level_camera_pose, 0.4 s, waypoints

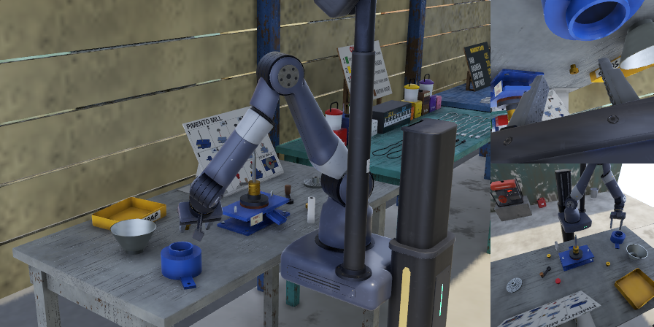R -143 689 1660, -20 71 68, -96 0 -29, 60. Base. Camera 817, 0 29 96, 100 1 0
R464672665480571568404500471060 B500500500

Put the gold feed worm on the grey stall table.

R478668698509571570401500513060
